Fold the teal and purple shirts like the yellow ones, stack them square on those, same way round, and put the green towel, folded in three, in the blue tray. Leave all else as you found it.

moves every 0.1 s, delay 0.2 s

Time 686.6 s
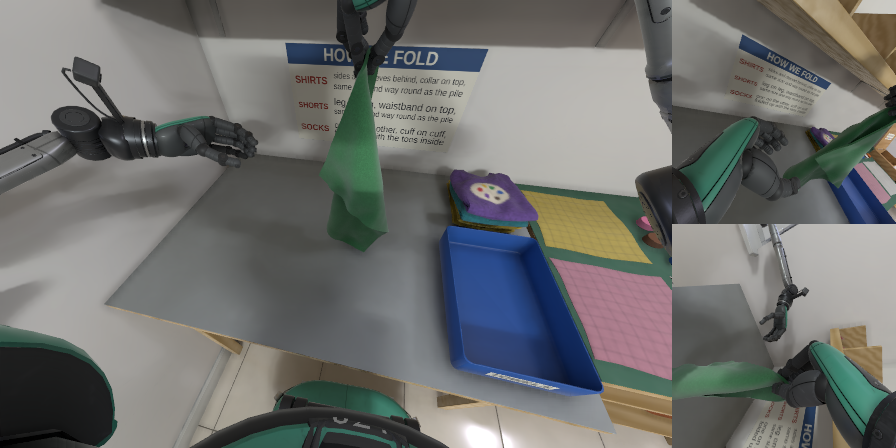C549 R508522338495586550400495498000t519540625i523554627m503546624r487547622l473548610e586535282 L453558343588542478476500403050t515486625i521420625m504421625r488420622l472418609e373543252 E509543

hold
hold
hold
hold
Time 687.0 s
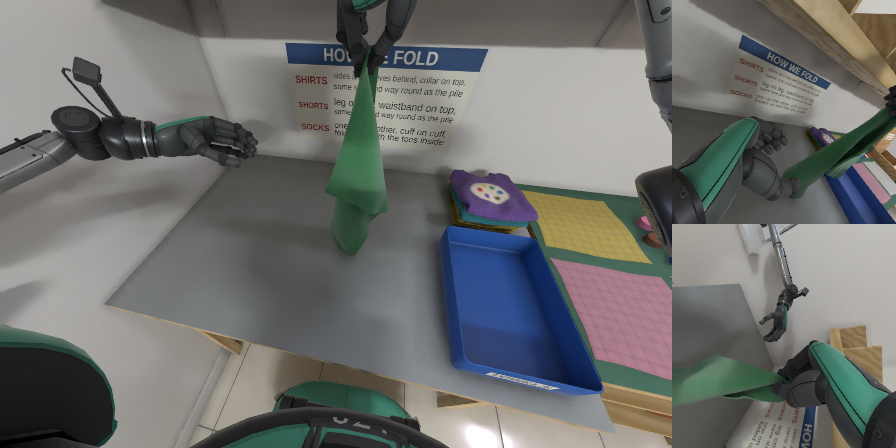C549 R508522338495586550400495498000t519540625i523554627m503546624r487547622l473548610e586535282 L452558343588542478476500403050t515486625i521420625m504421625r488420622l472418609e373543252 E509543

hold
hold
hold
hold
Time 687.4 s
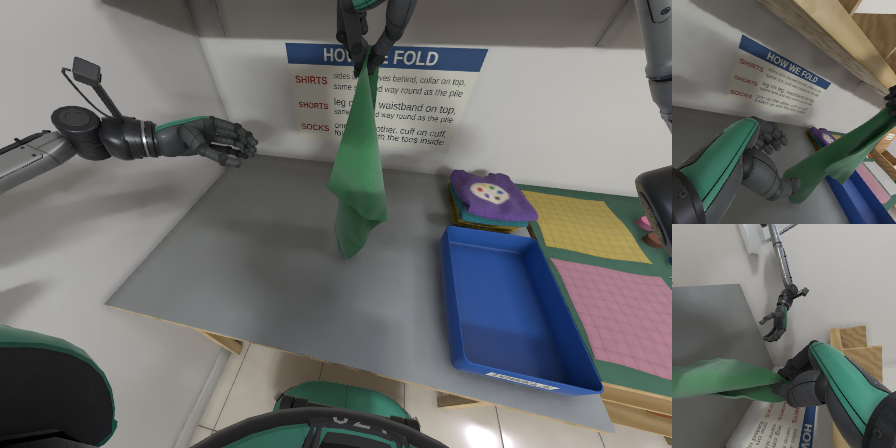C549 R508522338495586550400495498000t519540625i523554627m503546624r487547622l473548610e586535282 L453558343588542478476500403050t515486625i521420625m504421625r488420622l472418609e373543252 E509543

hold
hold
hold
hold
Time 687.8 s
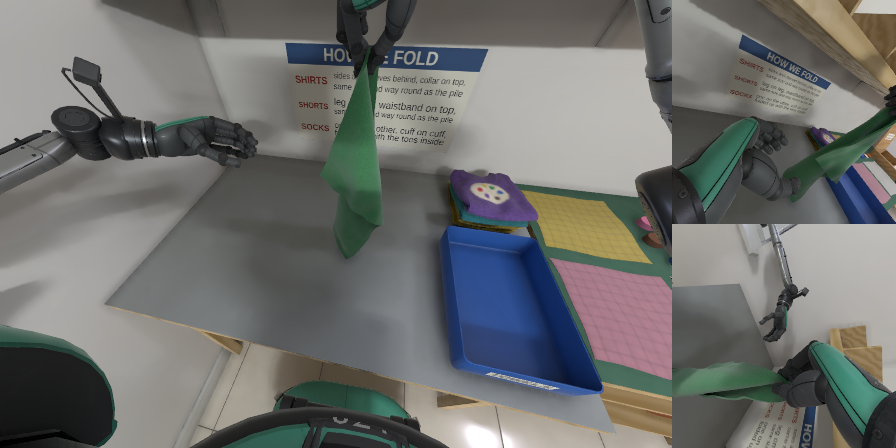C549 R508522338495586550400495498000t519540625i523554627m503546624r487547622l473548610e586535282 L453558343588542478476500403050t515486625i521420625m504421625r488420622l472418609e373543252 E509543

hold
hold
hold
hold
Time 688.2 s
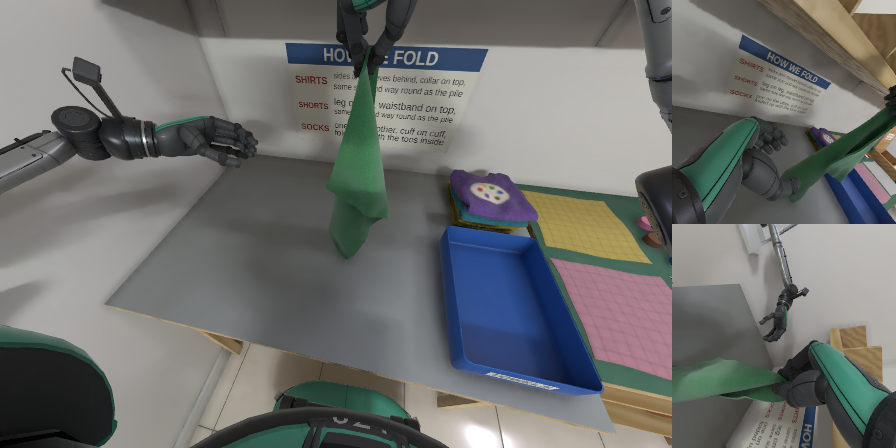C549 R508522338495586550400495498000t519540625i523554627m503546624r487547622l473548610e586535282 L453558343588542478476500403050t515486625i521420625m504421625r488420622l472418609e373543252 E509543

hold
hold
hold
hold
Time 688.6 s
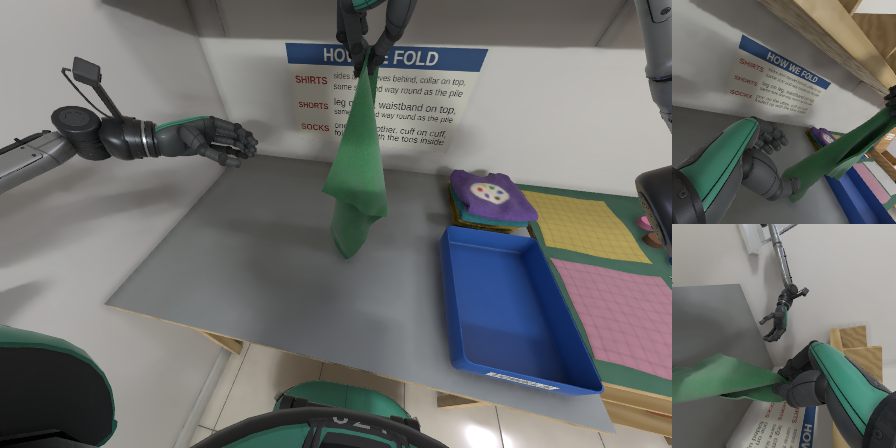C549 R508522338495586550400495498000t519540625i523554627m503546624r487547622l473548610e586535282 L453558343588542478476500403050t515486625i521420625m504421625r488420622l472418609e373543252 E509543

hold
hold
hold
hold
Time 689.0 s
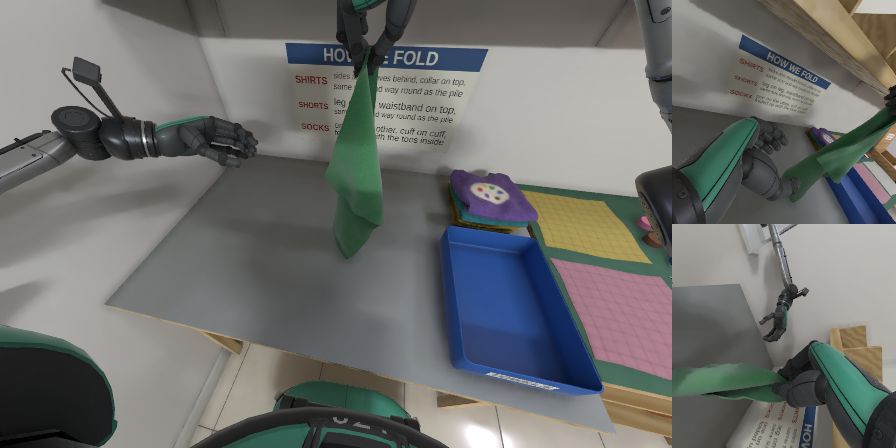C549 R508522338495586550400495498000t519540625i523554627m503546624r487547622l473548610e586535282 L453558343588542478476500403050t515486625i521420625m504421625r488420622l472418609e373543252 E509543

hold
hold
hold
hold
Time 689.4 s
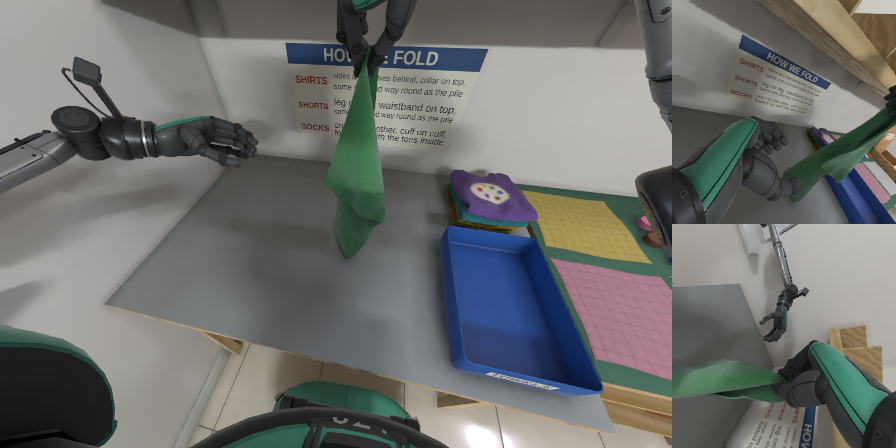C549 R508522338495586550400495498000t519540625i523554627m503546624r487547622l473548610e586535282 L453558343588542478476500403050t515486625i521420625m504421625r488420622l472418609e373543252 E509543

hold
hold
hold
hold
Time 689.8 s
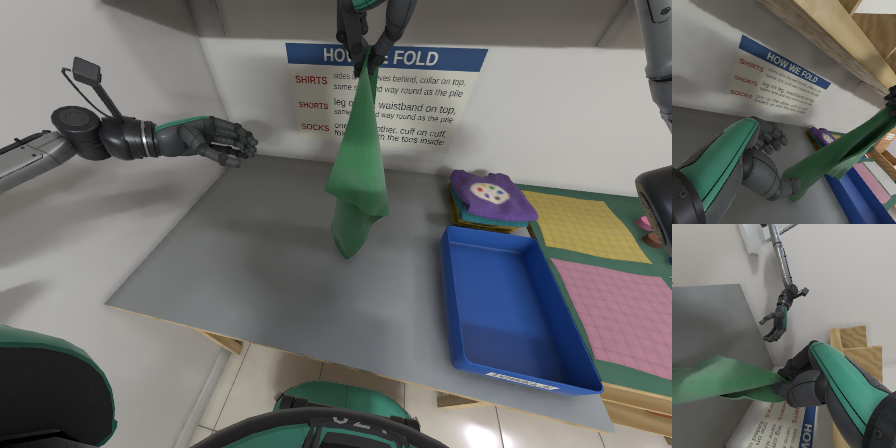C549 R508522338495586550400495498000t519540625i523554627m503546624r487547622l473548610e586535282 L453558343588542478476500403050t515486625i521420625m504421625r488420622l472418609e373543252 E509543

hold
hold
hold
hold
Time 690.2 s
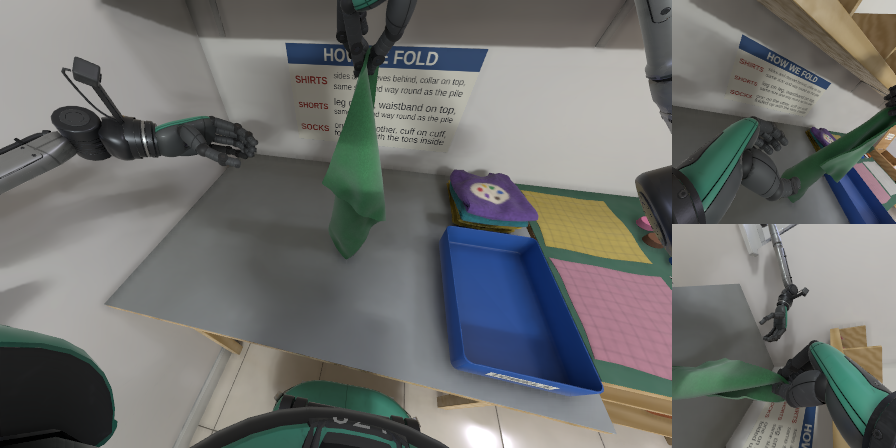C549 R508522338495586550400495498000t519540625i523554627m503546624r487547622l473548610e586535282 L453558343588542478476500403050t515486625i521420625m504421625r488420622l472418609e373543252 E509543

hold
hold
hold
hold
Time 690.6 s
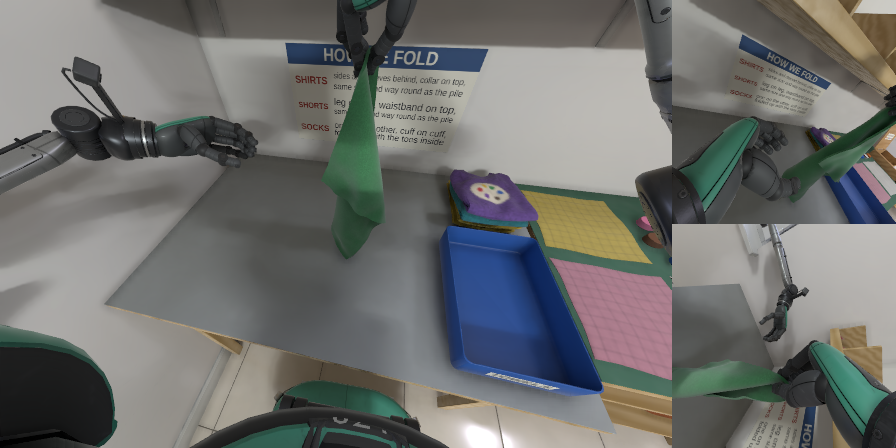C549 R508522338495586550400495498000t519540625i523554627m503546624r487547622l473548610e586535282 L453558343588542478476500403050t515486625i521420625m504421625r488420622l472418609e373543252 E509543

hold
hold
hold
hold
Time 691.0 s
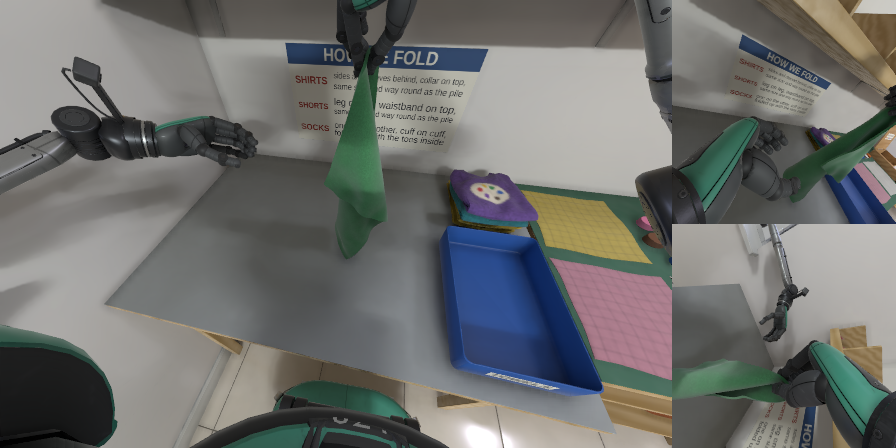C549 R508522338495586550400495498000t519540625i523554627m503546624r487547622l473548610e586535282 L453558343588542478476500403050t515486625i521420625m504421625r488420622l472418609e373543252 E509543

hold
hold
hold
hold
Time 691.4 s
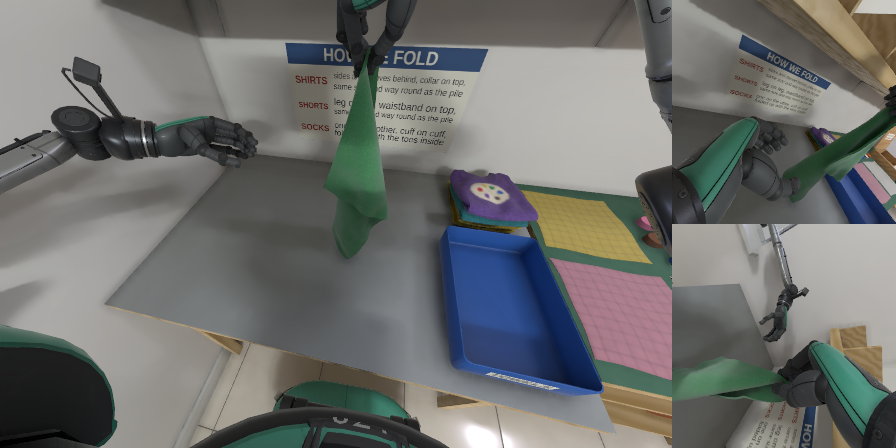C549 R508522338495586550400495498000t519540625i523554627m503546624r487547622l473548610e586535282 L453558343588542478476500403050t515486625i521420625m504421625r488420622l472418609e373543252 E509543

hold
hold
hold
hold
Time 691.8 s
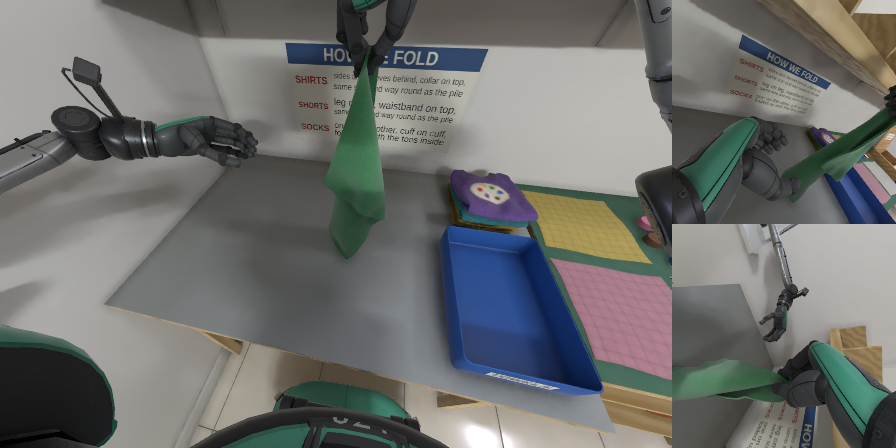C549 R508522338495586550400495498000t519540625i523554627m503546624r487547622l473548610e586535282 L453558343588542478476500403050t515486625i521420625m504421625r488420622l472418609e373543252 E509543

hold
hold
hold
hold
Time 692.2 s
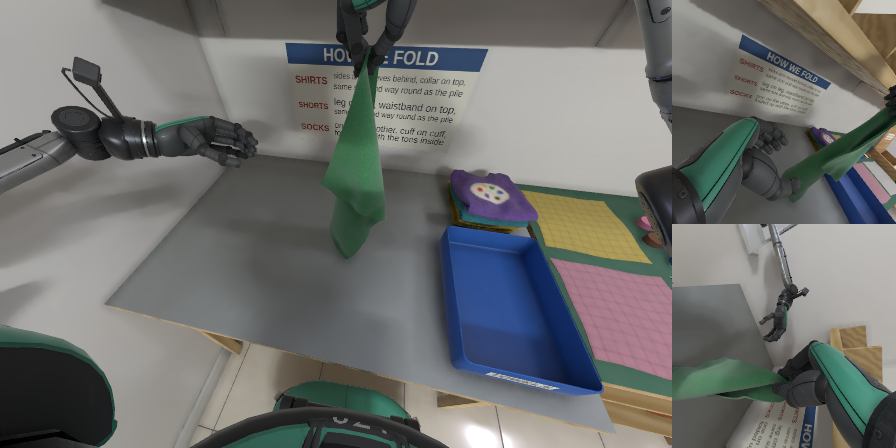C549 R508522338495586550400495498000t519540625i523554627m503546624r487547622l473548610e586535282 L453558343588542478476500403050t515486625i521420625m504421625r488420622l472418609e373543252 E509543

hold
hold
hold
hold
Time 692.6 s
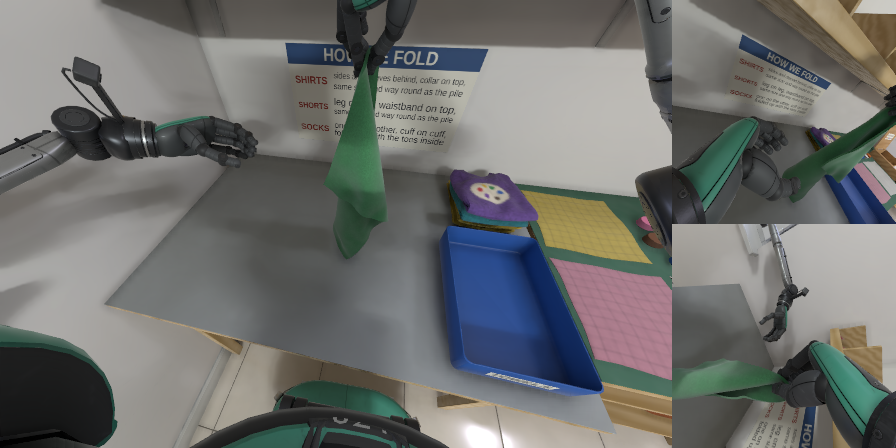C549 R508522338495586550400495498000t519540625i523554627m503546624r487547622l473548610e586535282 L453558343588542478476500403050t515486625i521420625m504421625r488420622l472418609e373543252 E509543

hold
hold
hold
hold
hold
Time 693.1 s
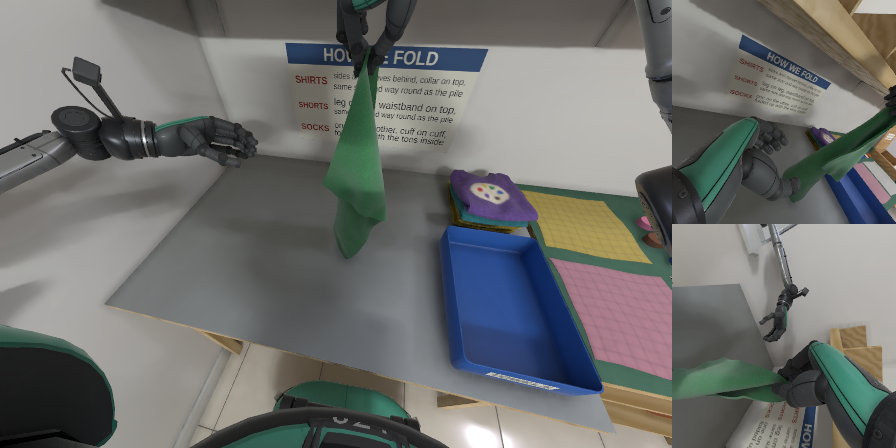C549 R508522338495586550400495498000t519540625i523554627m503546624r487547622l473548610e586535282 L453558343588542478476500403050t515486625i521420625m504421625r488420622l472418609e373543252 E509543

hold
hold
hold
hold
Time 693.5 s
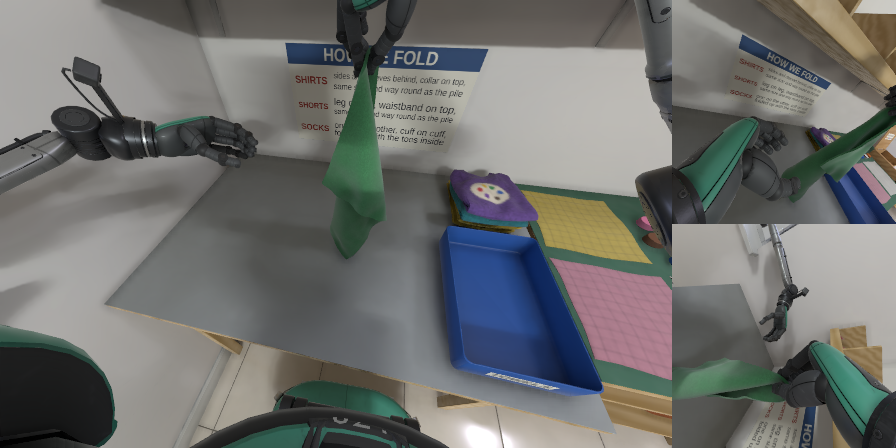C549 R508522338495586550400495498000t519540625i523554627m503546624r487547622l473548610e586535282 L453558343588542478476500403050t515486625i521420625m504421625r488420622l472418609e373543252 E509543

hold
hold
hold
hold
hold
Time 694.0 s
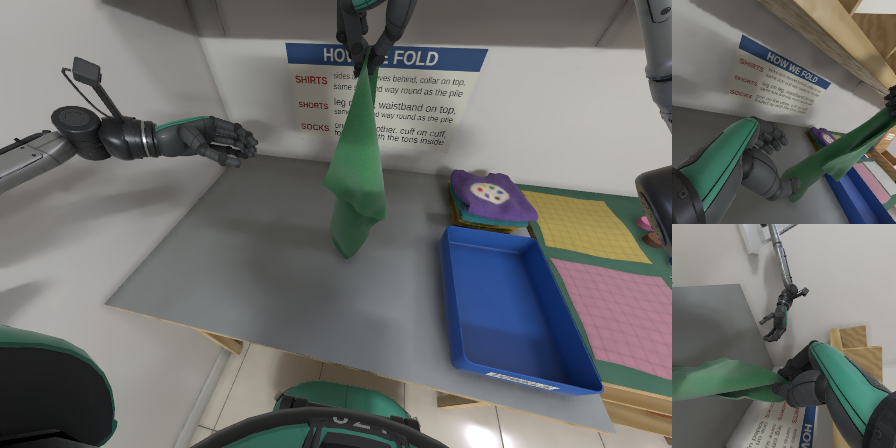C549 R508522338495586550400495498000t519540625i523554627m503546624r487547622l473548610e586535282 L453558343588542478476500403050t515486625i521420625m504421625r488420622l472418609e373543252 E509543

hold
hold
hold
hold
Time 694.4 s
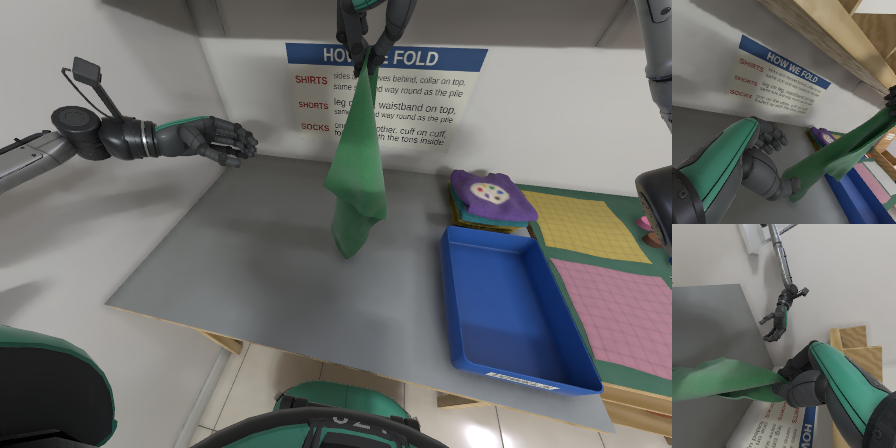C549 R508522338495586550400495498000t519540625i523554627m503546624r487547622l473548610e586535282 L453558343588542478476500403050t515486625i521420625m504421625r488420622l472418609e373543252 E509543

hold
hold
hold
hold
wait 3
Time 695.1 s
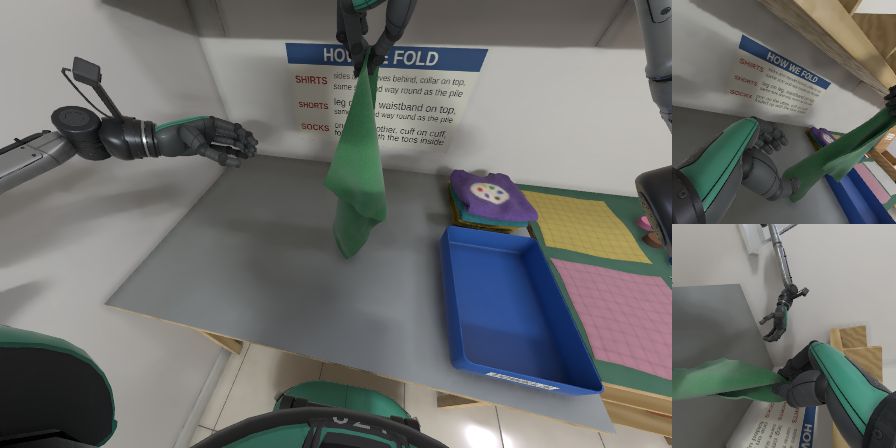C549 R508522338495586550400495498000t519540625i523554627m503546624r487547622l473548610e586535282 L453558343588542478476500403050t515486625i521420625m504421625r488420622l472418609e373543252 E509543

hold
hold
hold
hold
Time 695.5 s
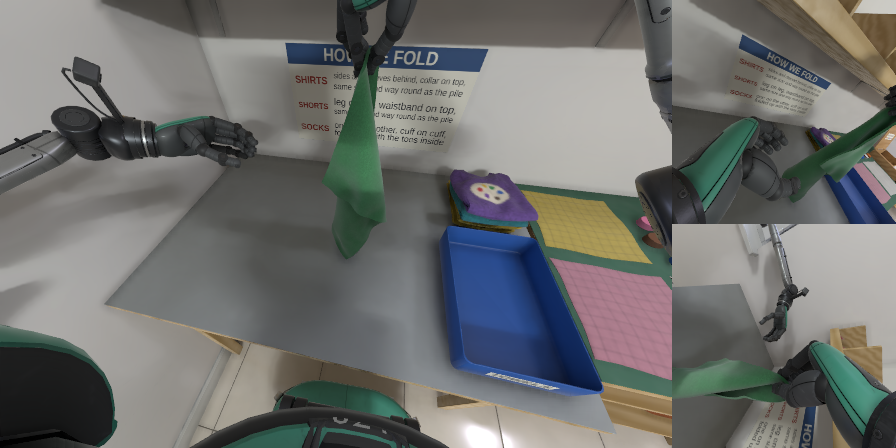C549 R508522338495586550400495498000t519540625i523554627m503546624r487547622l473548610e586535282 L453558343588542478476500403050t515486625i521420625m504421625r488420622l472418609e373543252 E509543

L501500500r500501500l500501500
L507500500500501500500i500501500r500504500l500504500
L514501499500502499500t501492499i500504500m500502500
L523502499500503499500t500498500i500502500r500502500l500502500
L529504498499503499500t500496499i500502500m500501500r500501500l500501500
L533503498499503499500t501487498i500507500m500504500
